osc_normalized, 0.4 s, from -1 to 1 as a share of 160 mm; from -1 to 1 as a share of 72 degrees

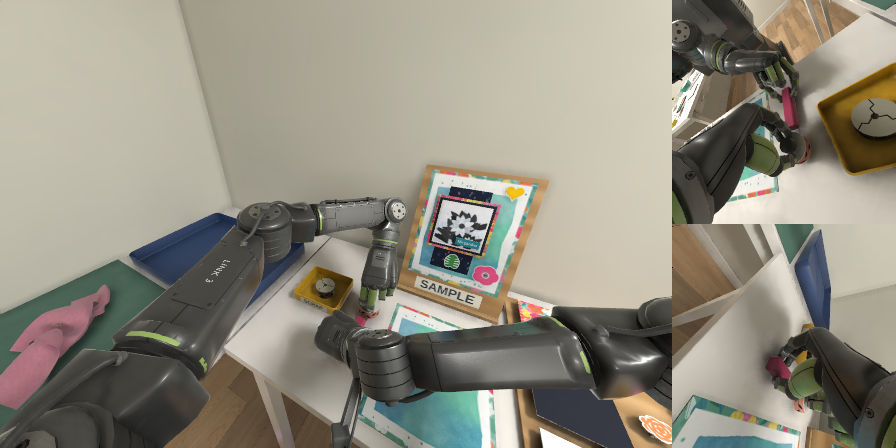R 356 161 21, 49 -3 -87, 6 100 0, 20, tips 15 29 124, 24 65 125, 6 64 125, -10 43 56, -22 42 51. L 484 149 48, 1 -1 -100, 99 17 1, 25, tips 16 -26 125, 24 -66 125, 6 -67 125, -10 -43 56, -22 -42 51. Base. Camera 103 43 494, 76 40 -51, 47 -88 0

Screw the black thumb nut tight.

[-0.001, 0.003, 0.000, 0.000, 0.000, 0.000, 0.88, 0.000, 0.000, 0.000, 0.000, 0.000, 0.000, 0.000, 0.000, 0.000, 0.000, 0.000, 0.000, 0.000, 0.000, 0.000, 0.001, 0.004, -0.002, -0.007, 0.005, 0.624, 0.13, -0.007, 0.017, 0.000, 0.001, -0.024, 0.000, 0.000, -0.024, 0.000, 0.001, 0.010, 0.041, 0.000, 0.008, 0.027, 0.000, 0.000, 0.000]
